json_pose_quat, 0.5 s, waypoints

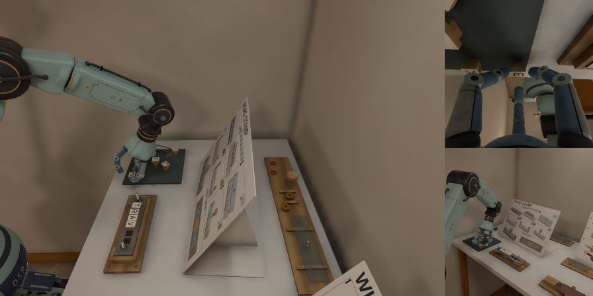R 375 164 42, -47 4 -88, -50 -83 24, 38, tips 0 -27 147, 24 14 147, -23 14 147. Base. Camera 547 -558 618, 14 81 -58, 99 -17 1
{"arm": {"position": [0.375, 0.164, 0.042], "rotation": [0.054, 0.927, -0.284, -0.239], "gripper": 0.038, "thumb": [0.000, -0.027, 0.147], "index": [0.024, 0.014, 0.147], "middle": [-0.023, 0.014, 0.147]}, "base": [0.000, 0.000, 0.000]}

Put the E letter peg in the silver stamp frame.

{"arm": {"position": [0.375, 0.164, 0.040], "rotation": [0.053, 0.927, -0.284, -0.238], "gripper": 0.030, "thumb": [0.000, -0.022, 0.145], "index": [0.019, 0.011, 0.145], "middle": [-0.019, 0.011, 0.145]}}
